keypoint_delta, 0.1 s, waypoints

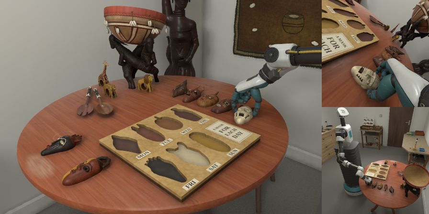R 273 421 842, -2 100 0, -88 -2 47, 32, tips 15 11 124, 16 73 125, 6 44 70, -10 40 62, -21 39 56. Base. Camera 436, -2 42 91, 100 4 0

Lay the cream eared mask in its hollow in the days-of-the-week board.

R490460489487500508513500496t501521497i502482496m500500496r500500496l500501497
